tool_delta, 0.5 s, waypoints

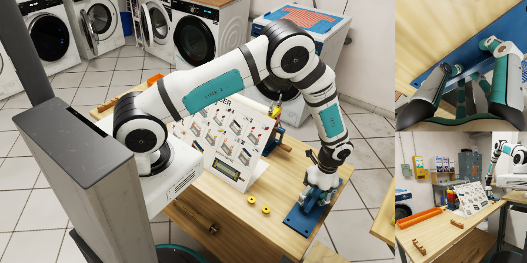R 413 847 603, 0 100 0, 75 0 -66, 23, tips 0 -6 146, 62 -20 147, 15 22 147, -15 22 147, -62 -20 147. Base. Camera 879, 0 67 75, 100 1 0

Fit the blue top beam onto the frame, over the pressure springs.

R501500500500500500482t500518487i500500500m492485492r509485492l500500500 B500500500
